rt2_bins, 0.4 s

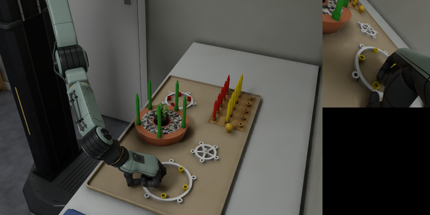R 643 -283 14, 5 4 -100, 80 60 6, 19, tips 22 30 129, 23 82 131, 8 53 90, -13 49 80. Base. Camera 1055 -924 907, -39 70 -60, 87 49 0

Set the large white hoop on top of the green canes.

0 128 128 121 128 128 128 212 128 128 128 128 128 128 128 128 128 128 128 128 128 128 128
